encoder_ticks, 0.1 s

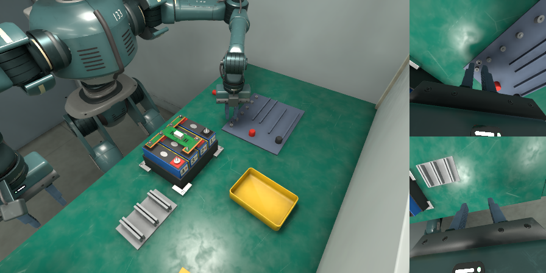R joints 103 75 -92 110 -83 99 -150, 400 -372 992, 0 0 -100, 8 -100 0, 46. L joints 83 51 -94 108 -97 83 7, 431 216 848, -1 0 -100, 77 64 -1, 17. Torso joints 352. Base. Camera 791 -312 1425, -47 49 -73, 76 65 -4
3223,2904,1004,3294,1101,3179,342,46,2989,2629,980,3278,949,2988,2129,17,352,0,0,2048

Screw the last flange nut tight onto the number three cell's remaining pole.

3223,2903,1004,3294,1101,3179,342,46,2980,2631,976,3280,934,2974,2125,17,351,0,0,2048
